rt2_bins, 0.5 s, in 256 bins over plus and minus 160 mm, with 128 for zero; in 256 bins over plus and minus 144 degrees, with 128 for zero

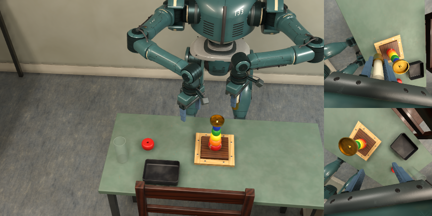R 528 -116 262, 0 0 -100, 80 -60 0, 78. L 439 66 247, 1 1 -100, 85 -52 1, 28. Base. Camera 1668 -62 1464, -69 -10 -72, -11 99 -3

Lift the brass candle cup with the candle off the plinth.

0 114 197 125 128 128 136 73 95 166 52 128 128 94 210 128 128 128
